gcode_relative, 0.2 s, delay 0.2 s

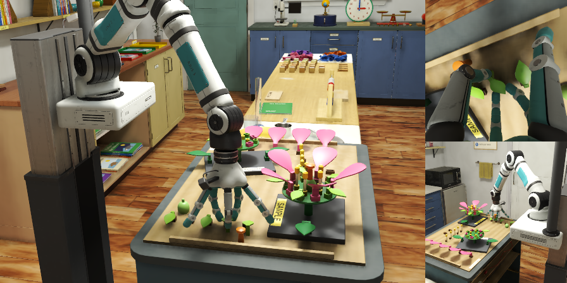R 531 -314 41, 3 -12 -99, -27 96 -13, 38, tips 0 -27 146, 101 -32 140, 16 21 147, -16 22 147, -103 -33 137. Base. Camera 770 -1396 634, -23 92 -33, 97 23 -3

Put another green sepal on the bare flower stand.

G91 G1 X-1.2 Y-1.5 Z5.2 A0.0 B0.0 C0.0 S23.4
M100 (little) -1.7 -1.1 -1.0
